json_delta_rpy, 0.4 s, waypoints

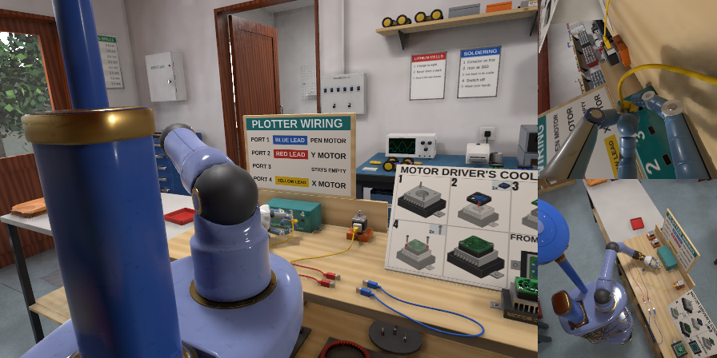R 592 144 66, 68 -71 -19, 50 64 -58, 17, tips 0 9 130, 20 3 145, 18 -10 95. Base. Camera -386 -362 485, 83 51 -24, 51 -86 -6

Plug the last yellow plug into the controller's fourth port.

{"arm": {"position": {"x": -18.1, "y": 4.3, "z": 4.7}, "rotation": {"roll": 22.8, "pitch": -4.8, "yaw": -12.8}, "grip": 0.01, "thumb": {"thumb_x": 0.0, "thumb_y": -1.5, "thumb_z": 1.9}, "index": {"index_x": -21.7, "index_y": -5.8, "index_z": -11.1}, "middle": {"middle_x": -0.1, "middle_y": 0.1, "middle_z": 0.0}}, "base": {"forward": 0.2, "left": 0.0, "turn_left": 0.0}}
